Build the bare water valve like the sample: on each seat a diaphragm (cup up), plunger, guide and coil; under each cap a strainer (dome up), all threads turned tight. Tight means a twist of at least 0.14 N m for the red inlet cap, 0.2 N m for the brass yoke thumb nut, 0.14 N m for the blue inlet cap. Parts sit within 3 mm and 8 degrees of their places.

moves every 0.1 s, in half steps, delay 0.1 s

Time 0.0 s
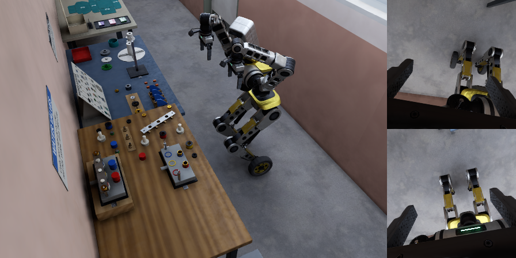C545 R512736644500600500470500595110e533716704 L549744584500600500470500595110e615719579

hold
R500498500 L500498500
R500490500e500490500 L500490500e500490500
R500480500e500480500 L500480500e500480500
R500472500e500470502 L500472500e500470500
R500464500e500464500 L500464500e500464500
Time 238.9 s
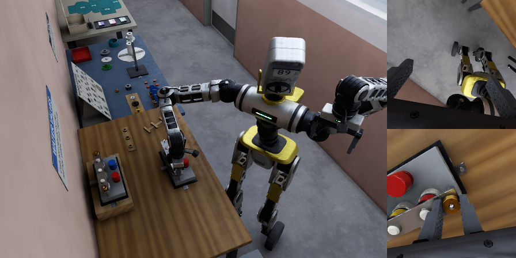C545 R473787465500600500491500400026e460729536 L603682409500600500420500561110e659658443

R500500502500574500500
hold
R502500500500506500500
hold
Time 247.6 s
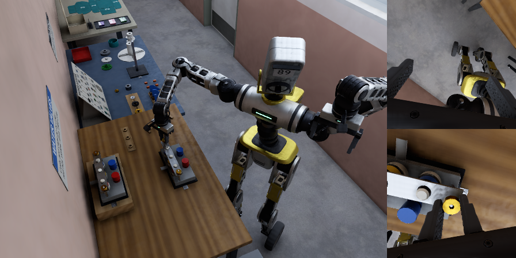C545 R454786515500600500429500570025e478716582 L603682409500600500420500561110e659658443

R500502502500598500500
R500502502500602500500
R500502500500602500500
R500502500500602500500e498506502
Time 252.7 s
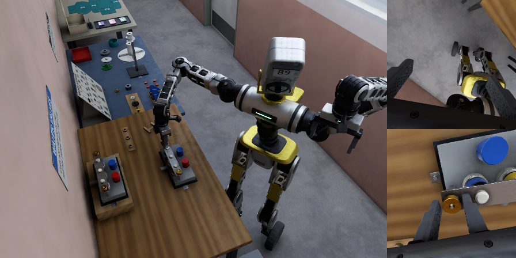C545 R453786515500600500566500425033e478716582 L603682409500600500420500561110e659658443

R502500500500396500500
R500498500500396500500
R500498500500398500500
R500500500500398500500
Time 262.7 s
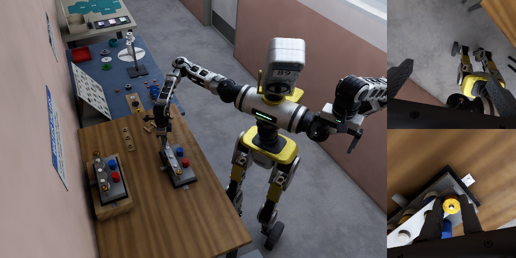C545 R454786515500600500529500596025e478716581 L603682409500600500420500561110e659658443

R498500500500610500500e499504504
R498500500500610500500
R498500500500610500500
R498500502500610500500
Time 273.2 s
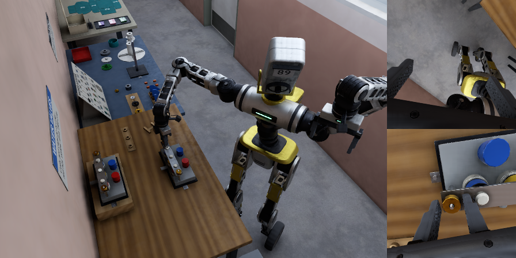C545 R454787515500600500570500428033e478716581 L603682409500600500420500561110e659657444

R500500500500394502500
R500500500500394500500
R500500500500392500500e499506504
R500500500500392500500
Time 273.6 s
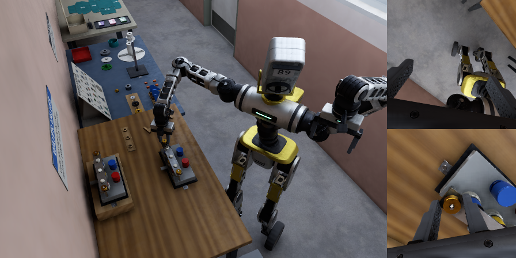C545 R453787515500600500600500502033e478716581 L603682409500600500420500561110e659657444

R500500500500394500500
R500500500500394500500
R500500500500394500500
R500500500500394500500
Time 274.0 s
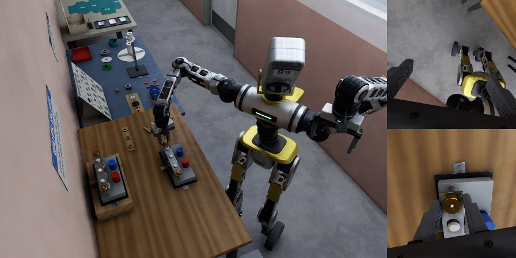C545 R454787515500600500567500574033e478716581 L603682409500600500420500561110e659657444

R500500500500394500500
R500500500500394500500
R500500500500394500500
R500500500500394500500
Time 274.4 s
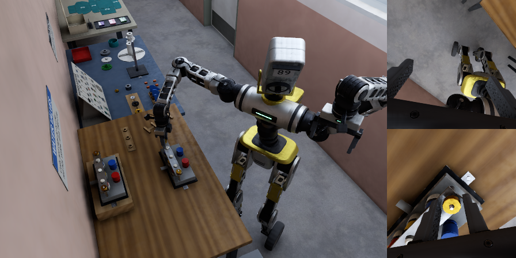C545 R454787515500600500502500600033e478716581 L603682409500600500420500561110e659657444

R500500500500410502500
R500500502500452502500
hold
hold
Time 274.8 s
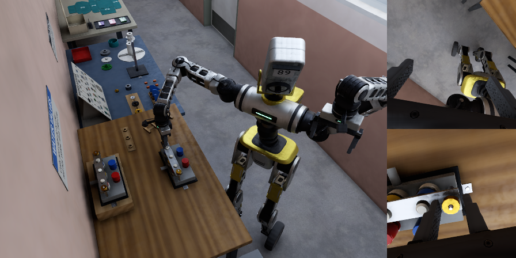C545 R453787516499600499462500592033e478715582 L603682409500600500420500561110e659657444

R500500498500500500483
hold
hold
hold
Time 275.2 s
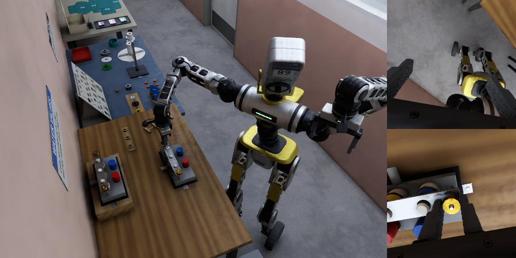C545 R454787515499600499461500592025e478715582 L603682409500600500420500561110e659657444

R500500502502518500500e498508502
R500500502500560498500
R500500500500592498500
R500500500500604500500
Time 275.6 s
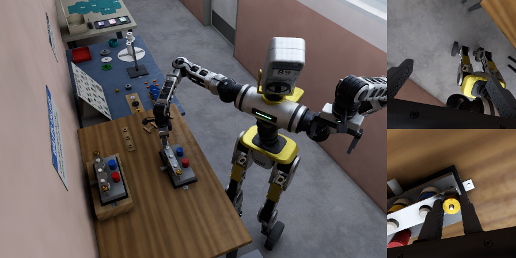C545 R454787515500600500500500600025e478716581 L603682409500600500420500561110e659657444

R500500500500606500500
R500500500500606500500
R500500500500608500500
R500500500500608500500
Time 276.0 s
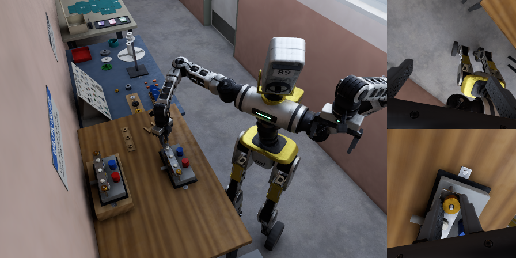C545 R454787515500600500573500568025e478716581 L603682409500600500420500561110e659657444

R500500500500606500500
R500500500500606500500
R500500500500606500500e499506504
R500500500500606500500
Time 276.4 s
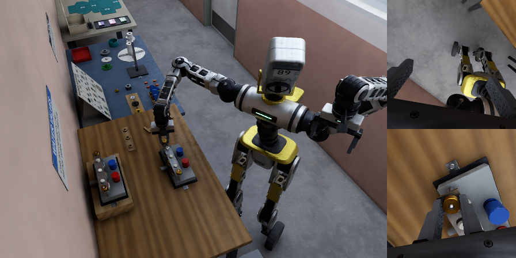C545 R454787515500600500600500493025e478716581 L603682409500600500420500561110e659658444

R498500500498606500500
R498500500498606500500
R498500500500608500500
R498500500500608500500
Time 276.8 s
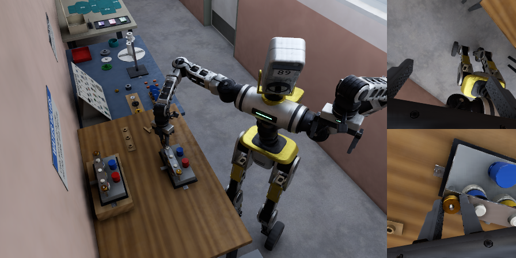C545 R454787515500600500555500417025e478716581 L603682409500600500420500561110e659658444

R498500500500606500500
R498500500500606500500
R498500500500606500500
R500500502500608500500
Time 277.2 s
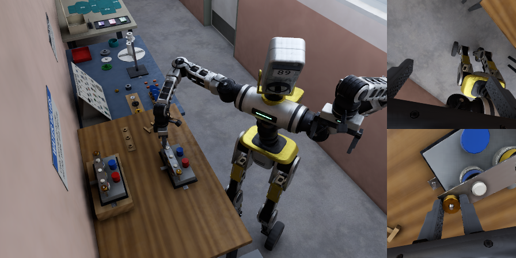C545 R453787515500600500488500401025e478716581 L603682409500600500420500561110e659658444

R500500500500608500500e502506502 Le500498500
R500500500500608500500
R500500500500592500500
R500500500500550500500
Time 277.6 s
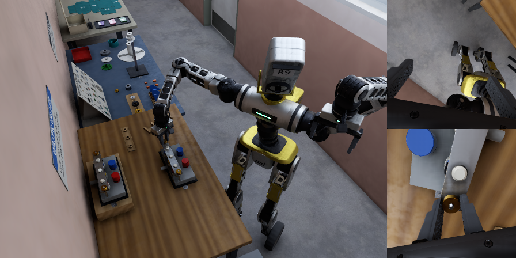C545 R454787515500600500423500437025e478716581 L603682409500600500420500561110e659657444

hold
R500500500500504500500
hold
hold
R500500500500502500510
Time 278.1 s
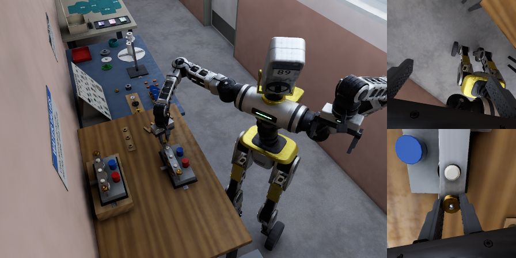C545 R454787515500600500419500441024e478716581 L603682409500600500420500561110e659657444

R500500500500502500509
hold
hold
R500492500
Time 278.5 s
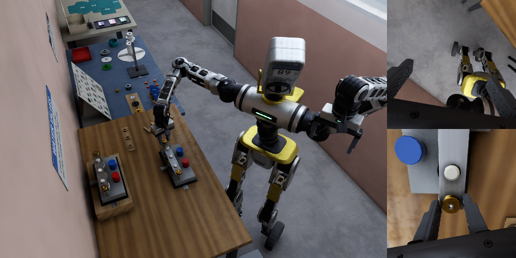C545 R454787515500600500419500442033e478716581 L603682409500600500420500561110e659657444

R500472500
R500448498
R503424494
R505410491500500500540
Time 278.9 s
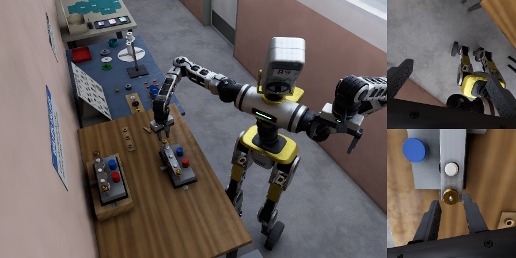C545 R454776515500600500419500442033e479716582 L603682409500600500420500561110e659657444

R506406487500500500540
R506414487500500500540
R504432488500500500540
R503454492500500498532
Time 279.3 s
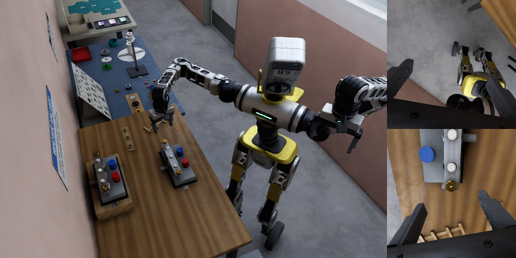C545 R455757512499600500419499442108e477716580 L603682409500600500420500561110e659657444

R501480496
R500496498500500500500
hold
hold
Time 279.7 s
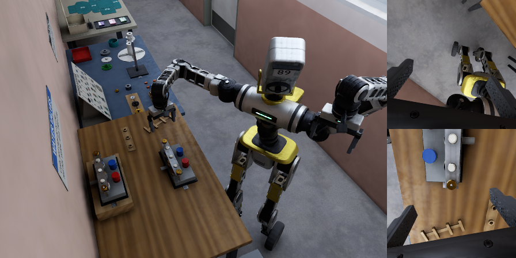C545 R455754512500600500419500442110e476716579 L603682409500600500420500561110e659657444

hold
hold
hold
hold
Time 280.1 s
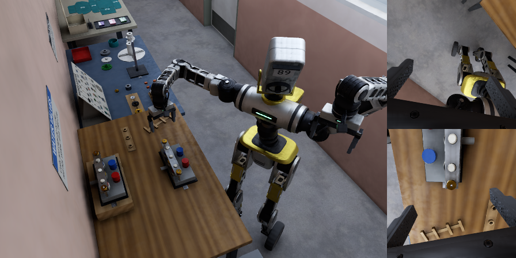C545 R455754512500600500419500442110e476716579 L603682409500600500420500561110e659657444

hold
hold
hold
hold
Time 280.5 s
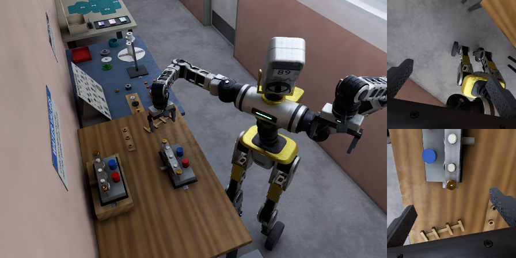C545 R455754512500600500419500442110e476716579 L603682409500600500420500561110e659657444

done
